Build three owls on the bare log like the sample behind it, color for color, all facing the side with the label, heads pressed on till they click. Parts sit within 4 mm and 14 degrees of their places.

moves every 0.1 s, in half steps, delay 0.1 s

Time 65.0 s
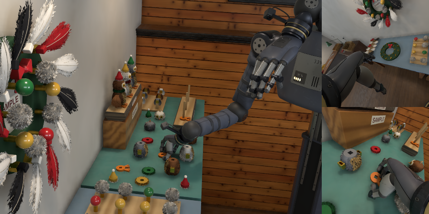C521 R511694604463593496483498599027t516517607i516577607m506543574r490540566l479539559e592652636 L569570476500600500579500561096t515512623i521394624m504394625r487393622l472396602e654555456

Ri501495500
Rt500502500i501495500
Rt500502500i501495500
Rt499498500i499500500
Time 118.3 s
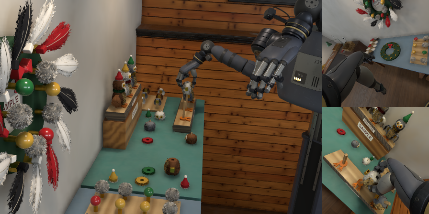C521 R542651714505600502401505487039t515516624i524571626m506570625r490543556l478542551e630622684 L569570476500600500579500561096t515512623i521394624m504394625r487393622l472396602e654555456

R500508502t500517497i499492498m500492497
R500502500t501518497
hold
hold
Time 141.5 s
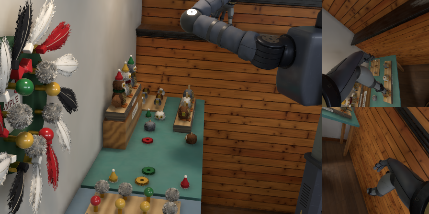C521 R717640709500600500442500582064t515507625i524586626m506587626r490540566l478539560e774616627 L579570707500600500534500406096t515512623i521394624m504394625r487393622l472396602e533555634

B513500543
R497498499 B516500551
B518501558
R496500502 B520501565
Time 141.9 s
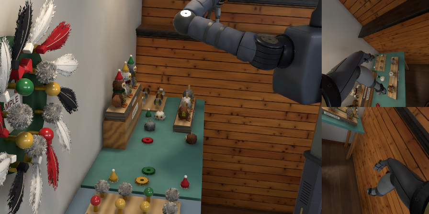C521 R698639722500600500432500573064t515507625i524586626m506587626r490540566l478539560e767616646 L560570701500600500547500412096t515512623i521394624m504394625r487393622l472396602e526555623

L496502499 B522501569
B523501573
B524501578
B525502581
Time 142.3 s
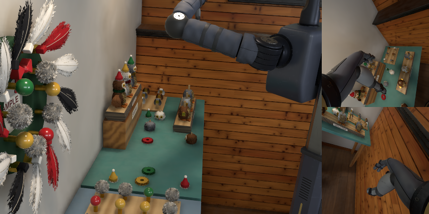C521 R659640738500600500416500554064t515507625i524586626m506587626r490540566l478539560e742616683 L531571684500600500567500425096t515512623i521394624m504394625r487393622l472396602e516555598

B525502583
B525502582
B525502580
B525502578
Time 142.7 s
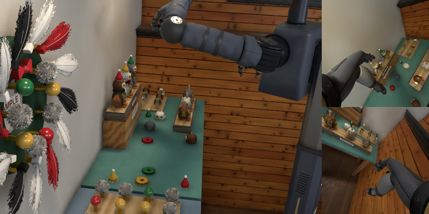C521 R622640743500600500406500535064t515507625i524586626m506587626r490540566l478539560e720616705 L509571663500600500581500442096t515512623i521394624m504394625r487393622l472396602e514555579

B524502575
B522502570
B520501565
B518501558
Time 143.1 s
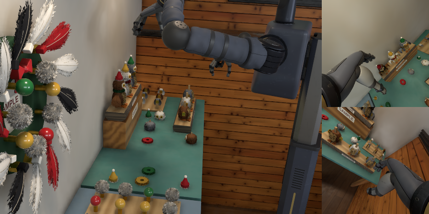C521 R584640741500600500401500513064t515507625i524586626m506587626r490540566l478539560e687616726 L491571637500600500592500461096t515512623i521394624m504394625r487393622l472396602e515555556

B516501551
B514501544
B511501535
R502500501 L502498501 B508501526
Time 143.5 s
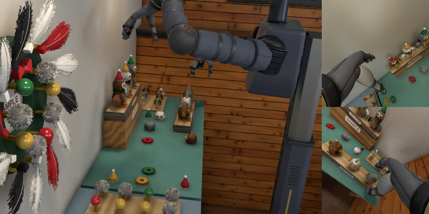C521 R560640734500600500400500498064t515507625i524586626m506587626r490540566l478539560e661616735 L484571618500600500597500476096t515512623i521394624m504394625r487393622l472396602e519555540

L504498502 B506501516
R506498501 L504498505 B503500507
hold
hold
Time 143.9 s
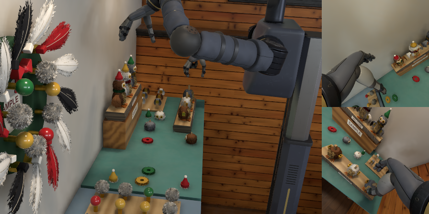C521 R553639732500600500400500494064t515507625i524586626m506587626r490540566l478539560e652616737 L482571613500600500598500480096t515512623i521394624m504394625r487393622l472396602e521555535

R502500501
hold
hold
hold
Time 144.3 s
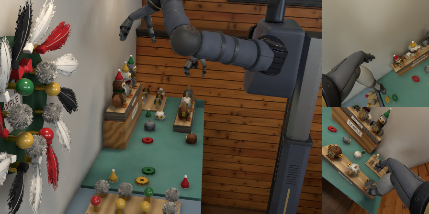C521 R554639732500600500400500494064t515507625i524586626m506587626r490540566l478539560e653616737 L482571613500600500598500480096t515512623i521394624m504394625r487393622l472396602e521555535

R500500500
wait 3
Rt500499500i499503500m500497499
Rt500494501i497508501m499480492
Rt500487500i494514500m499464474
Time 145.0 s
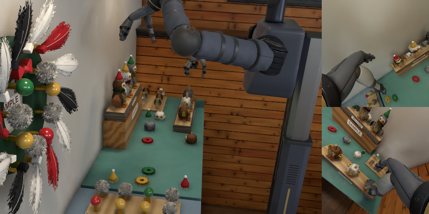C521 R553639732500600500400500494065t515507625i523587626m506586625r490540566l478539560e653616737 L482571613500600500598500480096t515512623i521394624m504394625r487393622l472396602e521555535

Rt500484498i493515498m500464460
Rt500488497i495510497m502480461
Rt500493498
hold
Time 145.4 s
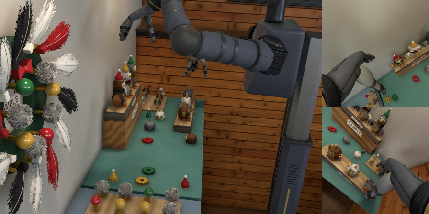C521 R553639732500600500400500494068t515491623i516604624m506545584r490540566l478539560e653616737 L482570613500600500598500480096t515512623i521394624m504394625r487393622l472396602e521555535

Rt500499500m500500497
hold
R496498503t500512502i499494501
R485490510t500518502i499488501
R468490524500502500500i500490500
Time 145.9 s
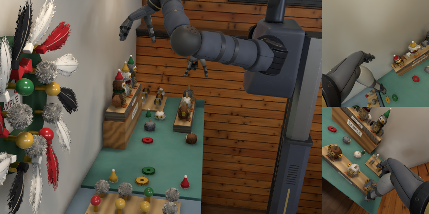C521 R553639732500600500400500494067t515490623i515601625m506544575r490540566l478539560e652616738 L482570613500600500598500480096t515512623i521394624m504394625r487393622l472396602e521555535

R442504543500506500500t500511500i500494499
R418520557500506500500t500511500i500493499
R406532564500506500500t500512500i500490500
R407540567499508502500t500511500i500489500
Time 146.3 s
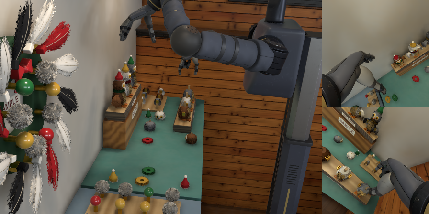C521 R541640740501600500400501497042t515509625i515588626m506544575r490540566l478539560e642611745 L482570613500600500598500480096t515512623i521394624m504394625r487393622l472396602e521555535

R407544567501508503500t500509500i500489500e416512510
R408546565502508501500t500499500i500498500e407534494
R407548563502506501500t501506499i501492499m500500498r500501499l501500499e401540484
R406550564501506503500t500503500i500495500m500499500r500501500l501500500
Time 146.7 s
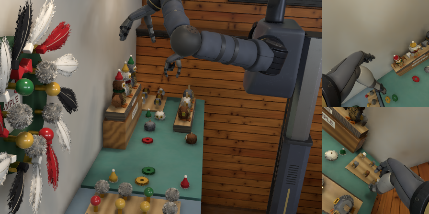C521 R522649755501600499400501503025t515520625i515576626m506544575r490540566l478539560e623611749 L482570613500600500598500480096t515512623i521394624m504394625r487393622l472396602e521555535

R406554562501508503500t500506499i500493499m500500499l500500499
R408554561502508501500t500499500i499500500m500500501r500500501l500500501
R416552556502506501500t500499500i499500500
R424548549503504504500t500499500i500501500
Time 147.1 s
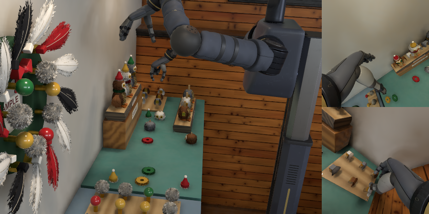C521 R499662771501600499400501509019t515523624i515571625m506544574r490541566l479539560e594617741 L482571613500600500598500480096t515512623i521394624m504394625r487393622l472396602e521555535

R443542537503504502500
R461532524
R480518512502502501500
hold
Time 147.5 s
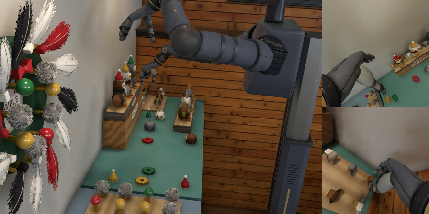C521 R489670778500600500401500511019t515523624i515571625m506544574r490540566l479539560e580613737 L482571613500600500598500480096t515512623i521394624m504394625r487393622l472396602e521555535

hold
hold
R498516499t500504500i500497500
R498532499
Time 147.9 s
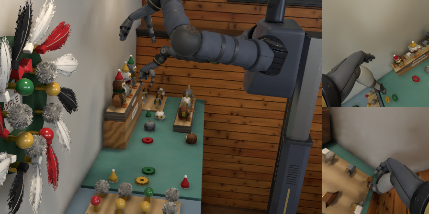C521 R488670778500600500401500511019t515523624i515571625m506544574r490540566l479539560e579613736 L482570613500600500598500480096t515512623i521394624m504394625r487393622l472396602e521555535

R498528499t500504500i500496500
R500516500t500503500i500496500
R500508500t500503500
Rt500503500i500496500
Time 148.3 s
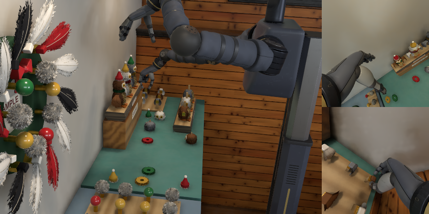C521 R488676778500600500401500511013t515527624i516567625m506544574r490540566l479539560e576613734 L482571613500600500598500480096t515512623i521394624m504394625r487393622l472396602e521555535

R500498500t500503500i500496500
Rt500503500i500496500
Rt500503500i500496500
Rt499504500i500496500
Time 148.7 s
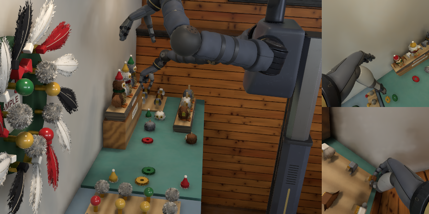C521 R488676778500600500401500511007t516531624i516563625m506544574r490540566l479539560e576613734 L482571613500600500598500480096t515512623i521394624m504394625r487393622l472396602e521555535

Rt500502499i500497499l500500499
Rt500507497i501492497m500500498r500500498l500500498
Rt501513496i502488496m500500497r500500497l501500497
Rm500500497r500500497
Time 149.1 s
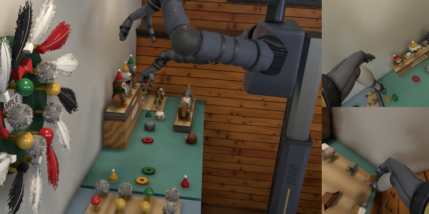C521 R488676778500600500401500511005t515532624i516561625m506544574r490540566l478539559e576613734 L482571613500600500598500480096t515512623i521394624m504394625r487393622l472396602e521555535

R500498500i502489496m500500497r500500497l501501497
R500488500t502512496i502488496m500500497r500500497
R500472500m500500497r500500497l500500498
R502456497m500500497r500500497l500500498
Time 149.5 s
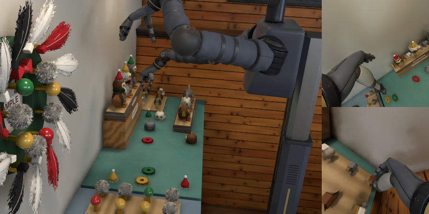C521 R488675778500600500401500511003t515534624i516560625m506544570r490540562l479540556e577613734 L482571613500600500598500480096t515512623i521394624m504394625r487393622l472396602e521555535

R506442490
R517426473t501511497m500500497r500501497l500501498
R529414452
R542422429m500500497l500501498
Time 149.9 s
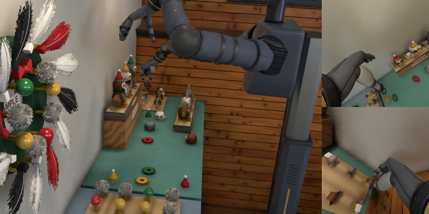C521 R490663776500600500401500511002t516535623i516560625m506544567r490541559l479540553e584614739 L482571613500600500598500480096t515512623i521394624m504394625r487393622l472396602e521555535

R551438414500502500500m500500497r499501499
R557456403
R560470398
R561482395499500497500m500501500r500501499l500501499
